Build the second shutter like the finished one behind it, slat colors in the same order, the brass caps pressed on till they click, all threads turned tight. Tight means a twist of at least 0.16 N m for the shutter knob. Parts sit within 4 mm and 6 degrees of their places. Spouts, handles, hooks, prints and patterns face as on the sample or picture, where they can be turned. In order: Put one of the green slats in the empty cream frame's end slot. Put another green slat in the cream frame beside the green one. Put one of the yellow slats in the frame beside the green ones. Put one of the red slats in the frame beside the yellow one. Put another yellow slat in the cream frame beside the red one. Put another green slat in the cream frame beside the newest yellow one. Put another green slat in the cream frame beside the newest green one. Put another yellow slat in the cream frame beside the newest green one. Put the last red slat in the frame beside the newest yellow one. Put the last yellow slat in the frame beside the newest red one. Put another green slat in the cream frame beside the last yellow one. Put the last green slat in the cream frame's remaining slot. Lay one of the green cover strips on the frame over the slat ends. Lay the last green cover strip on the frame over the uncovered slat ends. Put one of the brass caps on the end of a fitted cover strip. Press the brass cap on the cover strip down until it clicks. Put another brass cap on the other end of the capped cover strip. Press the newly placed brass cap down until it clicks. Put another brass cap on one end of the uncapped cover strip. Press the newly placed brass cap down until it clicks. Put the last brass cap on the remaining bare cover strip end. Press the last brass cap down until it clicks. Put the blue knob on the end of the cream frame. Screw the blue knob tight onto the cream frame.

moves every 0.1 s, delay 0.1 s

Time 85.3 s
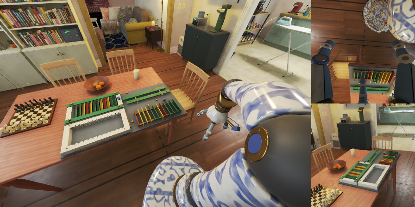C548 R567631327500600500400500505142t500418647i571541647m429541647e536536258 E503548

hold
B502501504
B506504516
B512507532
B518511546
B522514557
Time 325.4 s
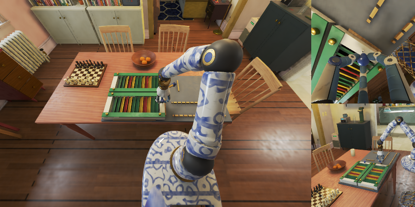C557 R510672364500600500508500400023t500481646i517510646m483510646e542552316 E500557

hold
hold
hold
R500504500501500499500
R500508500
R500509500
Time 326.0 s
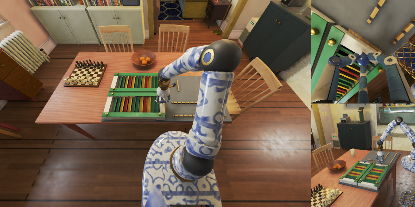C557 R510673364500600500508500400023t500481646i517510646m483510646e541552316 E500557

R500508500
R500508500
R500507500
R500506500m521486486
R500505500
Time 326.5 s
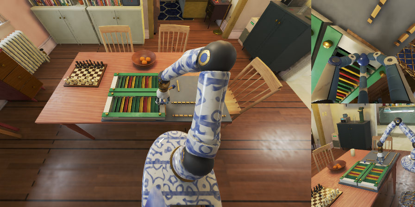C557 R510678364500600500508500400023t500481646i517510646m483510646e541555319 E500557

R500503500
hold
hold
R501500500500511500500
R501501500500524500500
R501501500500538500500
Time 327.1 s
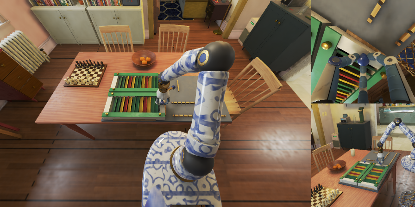C557 R510679364500600501502501400023t500481646i517510646m483510646e540555319 E500557

R501501500500548500500e482496496
R500501500500553500500
R500501500500554500500
R501501500500554500500
R501501500500553500500
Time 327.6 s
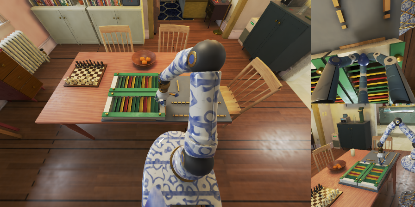C557 R510679364500600501425500433023t500481646i517510646m483510646e532553317 E500557

R501501500500553500500
R501501500500554500500
R500501500500554500500
R500501500500553500500
R500501500500553500500
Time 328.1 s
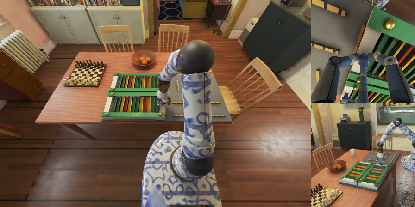C557 R510679364500600500404500527023t500481646i518510646m483510646e523552315 E500557

R500501500501554500500
R500501500501554500500e480501495
R501501500500554500500
R500501500500554500500
R500501500501554500500
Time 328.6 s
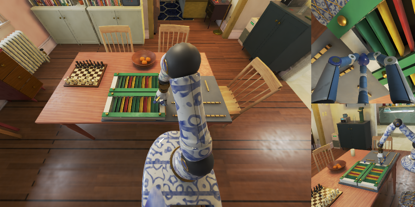C557 R510679364500600500470500595023t500481646i518510646m483510645e514553313 E500557

R500501500501554500500
R500501500500554500500
R500501500500554500500
R501501500501553500500
R501501500501554500500
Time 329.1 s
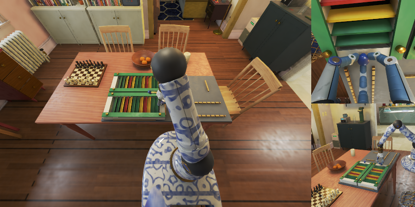C557 R510679364500600500564500577023t500481646i518510646m483510645e505555311 E500557

R500501500500554500500e478509495
R500501500500554500500
R501501500500553499500
R501501500500554500500i477488486m520485487
R501501500501553500500
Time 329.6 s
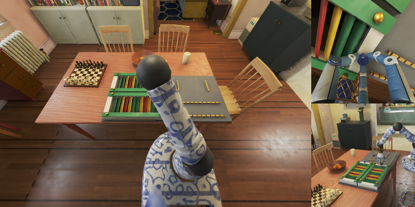C557 R509679364500600500599500487023t500481646i518509646m483510645e495559308 E500557

R501501500500554499500
R501501500500554500500
R501501500500553500500
R501501500500552500500
R500501500500543499500
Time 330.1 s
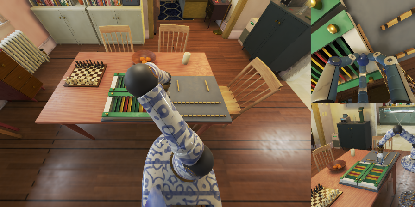C557 R509679364499600501543501410023t500481646i517510646m482509646e486564306 E500557

R501501500500530500500e487511498
R501501500500517500500
hold
Ri479486487m522487487
hold
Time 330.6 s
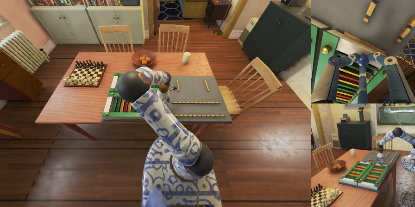C557 R510679364500600501496501400023t500481646i517510646m482509646e481568305 E500557

Rt500514494i484489491m517490491
R500499500t500505498i494496497m506496497
R500498500t500499500i500501500m499500500
Rt500499500i501501500m499500500
R500499500500498500500t500498500i501501500m499500500
R501499500500489500500t500498500i501501500m499501500
R501499500499478500500t500495500i504502500m496502500
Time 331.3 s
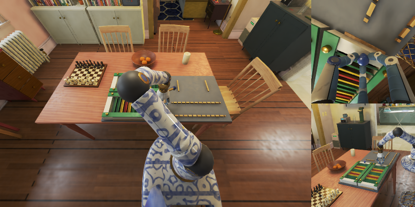C557 R509679364500600501497501400028t500479647i519512646m480510646e481568304 E500557

R500499500499464500500t500495500m495504500
R500500500500453500500m497503500
R500500499500449500500t500498500i502501500
R500500499500449500500
R500499500500448500500
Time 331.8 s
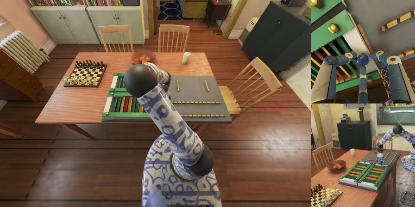C557 R510679364500600500562500422038t500473647i523514646m476514646e488563306 E500557

R500499500500448500500
R500500500500448500500
R500500500500448500500e515494504
R500499500499448500500
R500500500499449500500
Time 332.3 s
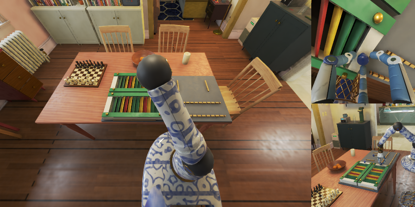C557 R510679364500600501600500508039t500473647i523514646m476514646e497557308 E500557

R500500500500449500500
R500500500500449500500
R500499500500449500500
R500499500499448500500
R500500500499448500500
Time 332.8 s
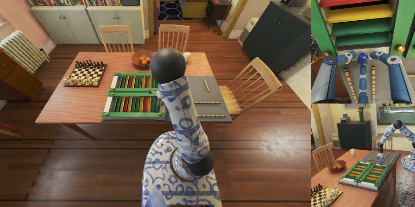C557 R510678364500600501549499587039t500473647i523514646m476514646e506554310 E500557

R500500500500448500500
R500500500500449500500
R500499500499449500500
R500499500499448500500
R500500500500448500500e513499503
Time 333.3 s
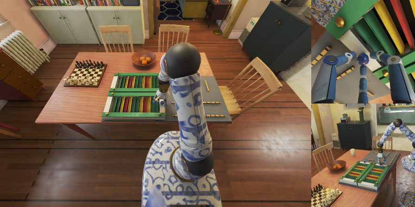C557 R510678364500600501456499590039t500473647i523514646m476514646e516552313 E500557

R500500500500449500500
R500500500500449500500
R501500500499448500500
R500500499499448500500
R500500500500449500500
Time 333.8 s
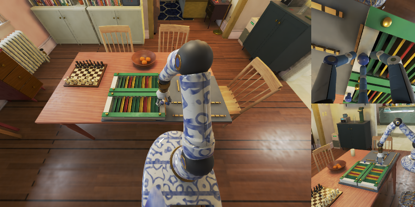C557 R510678364500600501401500513039t500473647i523514646m476514646e524552315 E500557

R500500500500449500500
R500499500500448500500
R500499500500448500500
R501500499500448500500e513502503
R500500500500451500500
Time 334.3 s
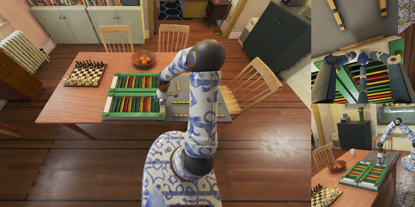C557 R510678364500600501434501425039t500473647i523514646m476514646e533553317 E500557

R500500500500459500500
R501500500500471500500
R500500500500485500500
R500500500500495500500
hold
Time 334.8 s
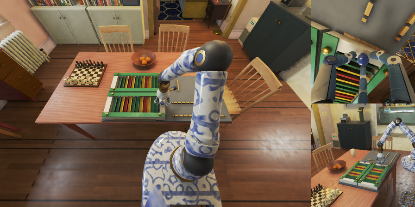C557 R510678364500600501493501400039t500473647i523514646m476514646e538554319 E500557

hold
Rt500503500i498499500m502499500
Rt500505500i497497500m504498500
Rt500505500i497497500
Rt500505500i496498500m504498500
Rt500505500i496498500m504498500
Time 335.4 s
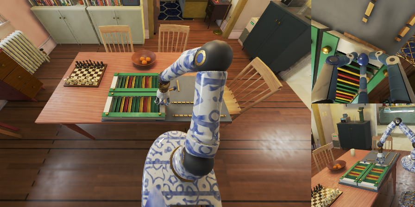C557 R510678364500600501493501400032t500477647i521512646m479513646e538554319 E500557

Rt500505500i496498500m504498500
Rt500500499i496498500m504497500
Rt500505498i495497498m505497498
Rt500513494i486492492m514492492
Rt500520490i478487486m522487486
R500500500500502500500t500520490i477487486m523487486
R500499500500511500500i478487486m522487486
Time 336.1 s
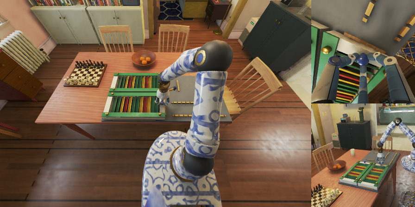C557 R510678364500600501493501400023t500481646i517510646m483510646e538554319 E500557

R500499500500523500500
R500499499500537500500m521486486
R500499499500548500500
R500500500500552500500
R500500500500553500500
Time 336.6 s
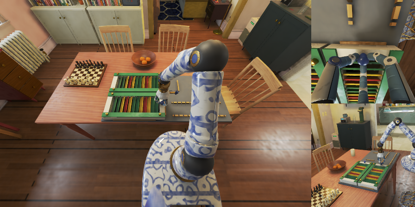C558 R510678364500600500444500417023t500481646i517510646m483511646e533553317 E500557

R500500500500553500500
R500500500500553500500
R500500500500552500500
R500500500500553500500
R500500500501553500500e480500495
